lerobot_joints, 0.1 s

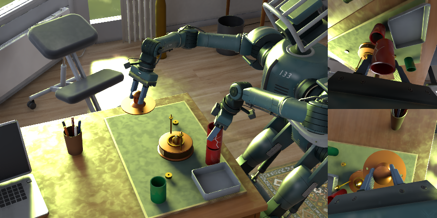R joints 91 33 -73 77 -101 86 20, 617 -170 946, 36 15 -92, 38 -92 0, 41. L joints 128 41 -116 125 -84 58 47, 415 94 925, 34 -23 -91, 57 82 0, 55. Torso joints 262. Base. Camera 1007 1242 1973, -27 -76 -59, -94 34 0
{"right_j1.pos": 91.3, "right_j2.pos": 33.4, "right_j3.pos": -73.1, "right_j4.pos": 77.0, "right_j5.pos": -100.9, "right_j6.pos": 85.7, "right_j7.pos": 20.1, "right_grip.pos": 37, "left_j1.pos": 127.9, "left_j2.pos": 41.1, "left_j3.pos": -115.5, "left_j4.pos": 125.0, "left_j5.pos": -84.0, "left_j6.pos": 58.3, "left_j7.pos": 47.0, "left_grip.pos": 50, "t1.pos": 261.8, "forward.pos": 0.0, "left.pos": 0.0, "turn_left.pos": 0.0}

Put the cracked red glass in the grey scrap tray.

{"right_j1.pos": 91.3, "right_j2.pos": 33.4, "right_j3.pos": -73.1, "right_j4.pos": 77.0, "right_j5.pos": -100.9, "right_j6.pos": 85.8, "right_j7.pos": 20.1, "right_grip.pos": 23, "left_j1.pos": 128.7, "left_j2.pos": 50.2, "left_j3.pos": -119.0, "left_j4.pos": 129.4, "left_j5.pos": -88.1, "left_j6.pos": 60.6, "left_j7.pos": 48.2, "left_grip.pos": 45, "t1.pos": 261.8, "forward.pos": -0.1, "left.pos": 0.0, "turn_left.pos": 0.0}
